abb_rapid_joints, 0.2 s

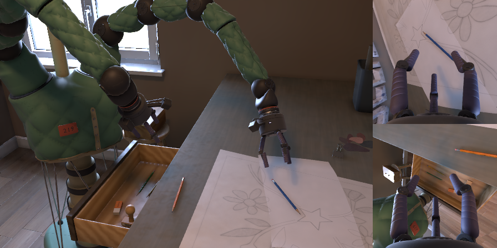R joints -23 64 -16 104 20 43 97, 457 157 308, -28 45 -85, 96 10 -26, 70. L joints 37 52 8 69 51 23 47, 684 486 216, 63 -18 -76, -60 -73 -33, 74. Torso joints 266. Camera 1383 -197 812, -80 41 -44, 47 88 -3
T_ROB_R: MoveAbsJ [-22.5,63.6,-16.5,104.0,19.9,42.6,96.9], vmax, fine, tool0;
T_ROB_R: g_MoveTo 70.2;
T_ROB_L: MoveAbsJ [36.8,52.0,8.0,69.0,50.7,22.9,47.3], vmax, fine, tool0;
T_ROB_L: g_MoveTo 73.8;
Set_torso [265.6];

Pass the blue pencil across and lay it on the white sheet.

T_ROB_L: MoveAbsJ [37.1,44.4,8.0,75.4,48.5,24.2,49.2], vmax, fine, tool0;
T_ROB_L: g_MoveTo 79.7;
